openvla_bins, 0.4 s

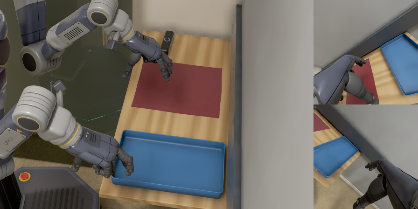R -124 143 977, -4 70 72, 100 1 5, 96, tips 15 -12 123, 24 105 124, 6 106 125, -10 40 68, -21 39 62. L -29 -82 1221, -4 70 72, -100 -1 -5, 96, tips 15 12 123, 24 -105 124, 6 -106 125, -10 -40 66, -22 -39 60. Base. Camera 1029, 4 -70 -71

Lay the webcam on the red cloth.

132 123 139 129 121 121 196 128 142 129 129 115 129 128 117 128 128 128 128 128 128 128 143 113 152 144 128 134 196 128 114 129 128 141 129 128 139 128 128 128 128 128 128 128 128 128 128
